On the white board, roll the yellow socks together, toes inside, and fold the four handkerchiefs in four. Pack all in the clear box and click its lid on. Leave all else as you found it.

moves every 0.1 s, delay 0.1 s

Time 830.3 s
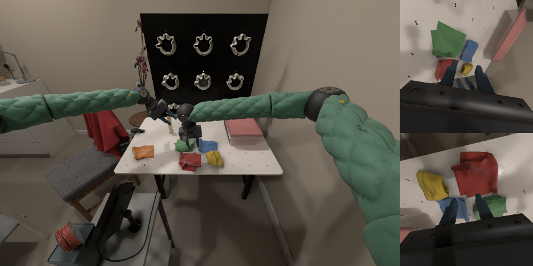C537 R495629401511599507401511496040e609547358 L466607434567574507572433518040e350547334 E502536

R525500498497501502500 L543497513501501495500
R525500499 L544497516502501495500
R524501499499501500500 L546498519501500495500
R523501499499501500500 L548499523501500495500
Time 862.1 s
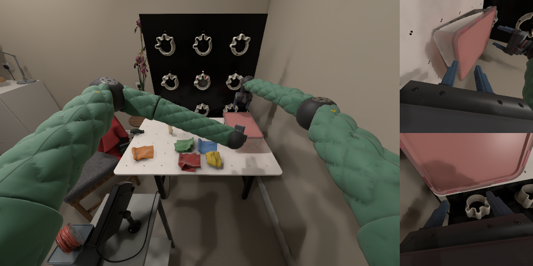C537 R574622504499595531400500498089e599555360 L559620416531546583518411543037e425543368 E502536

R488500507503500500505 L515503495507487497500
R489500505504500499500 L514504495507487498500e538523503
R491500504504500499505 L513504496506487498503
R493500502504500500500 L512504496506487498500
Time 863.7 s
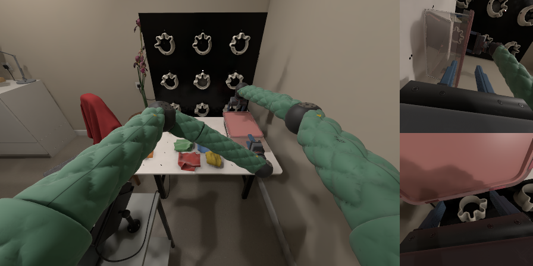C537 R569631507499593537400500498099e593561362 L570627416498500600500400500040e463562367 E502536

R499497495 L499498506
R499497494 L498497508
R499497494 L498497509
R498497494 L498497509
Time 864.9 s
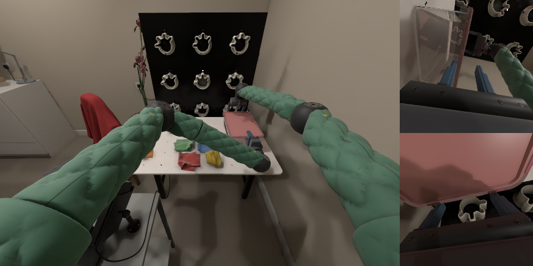C537 R569631505499593537400500498100e597560360 L570626424498501600500400501041e462562367 E502536

hold
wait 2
R498498496 L498498502
R499498494 L498498503
R499497493 L498497505
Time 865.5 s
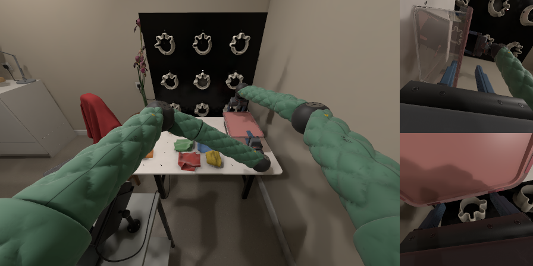C537 R569631505499593538400500498100e598560360 L570626424498501600500400501040e461562367 E502536

R499497493 L498497507e504503499
R498497493 L498498509496500499500e500501500
L498498510490500499500
L497498510487500500500
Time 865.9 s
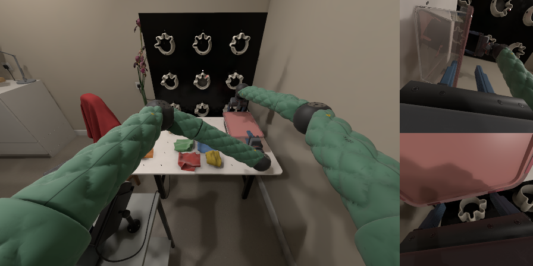C537 R568630505499592539400500498099e599560360 L570626424498509600500400509040e460560368 E502536

L497498510487499500500
L497499510487499499500
R500498493 L498499510488500499500
L498499509493500499500
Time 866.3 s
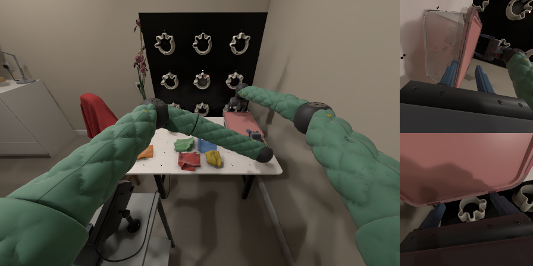C537 R568630505499592539400500498099e599560360 L570626425498529596500404529041e455559368 E502536

L498499508498500500500
hold
hold
R499498494 L497498505e505504499
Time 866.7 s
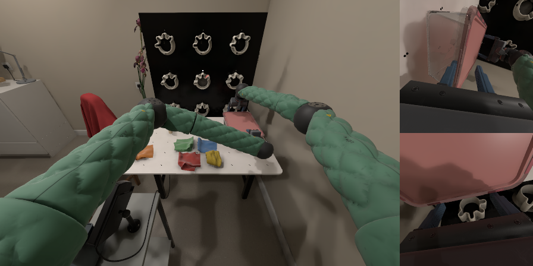C537 R569630505499592539400500498099e600560360 L571626425498533595500405533041e455559368 E502536

R499497495 L497498503503499500500e505503499
R499497496 L497497500
R499498497 L498497498504500500500
L498494497505500500500
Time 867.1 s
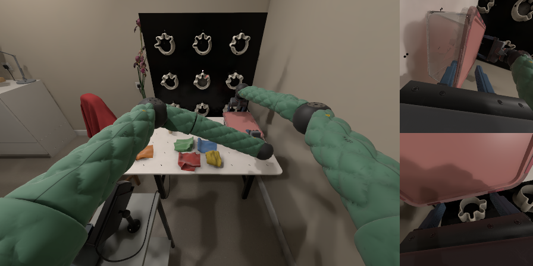C537 R568631505499593538400500498099e598560360 L570626425498530595500405530041e455559368 E502536

L499493497507500500500
L500490497508500500500
R499497498 L500489496508500500500
L499488496508500500500
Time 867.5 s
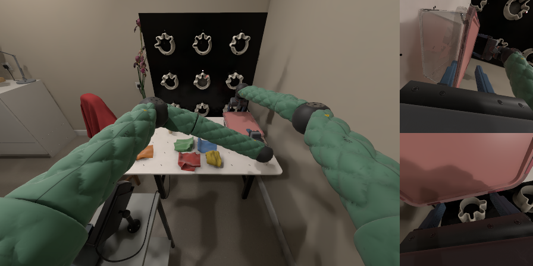C537 R569631505499593537400500498099e598560360 L570623424498520598500402520040e456558368 E502536

L499489497507500500500
L499490498507500500500
L499492499507500500500e508502499
Re477508505 L499495499505500500500e508502498
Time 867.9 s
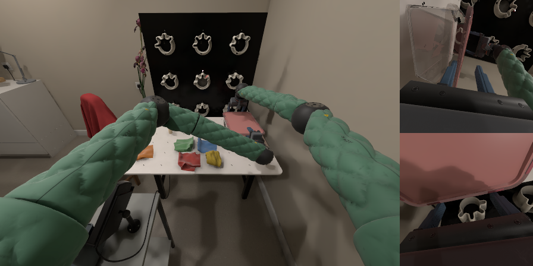C537 R568630505499593537400500498099e598560360 L570619424498511599500401511040e458556368 E502536

hold
hold
hold
hold
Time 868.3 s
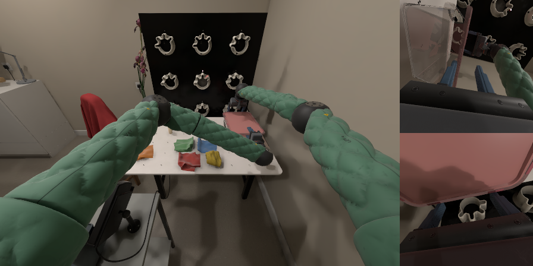C537 R568631505499593537400500498099e598559360 L570619424498509600500400509040e459556368 E502536

hold
hold
L499498500
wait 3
L499497501
L499495504
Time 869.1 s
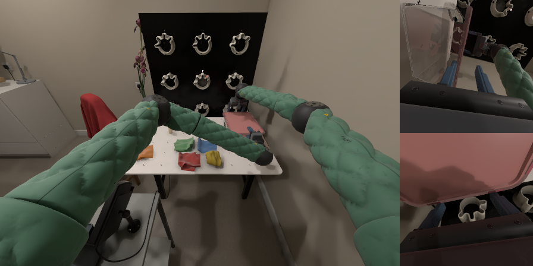C537 R568631505499593537400500498099e598559360 L570619424498509600500400509040e459556368 E502536

L499494508
L499494510
L499496512501500500500
L499498513502500500500
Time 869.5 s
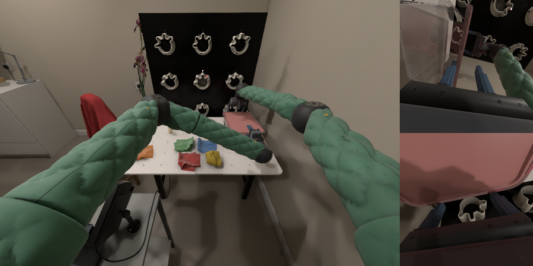C537 R568631505499593537400500498099e598559360 L570618428498509600500400509040e458556368 E502536

L499500512503500500500
L499500509503500500490
L499501505e506508499
L499502500502500500480e507507498
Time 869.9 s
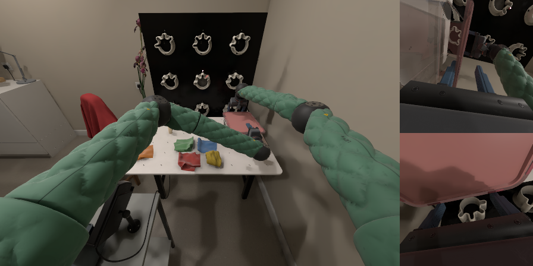C537 R568631505499593537400500498099e598559360 L570618433498505600500400505034e459557368 E502536

L499503498e506509499
L499503498501500500493e506509498
L499506498
L499500500501500499495
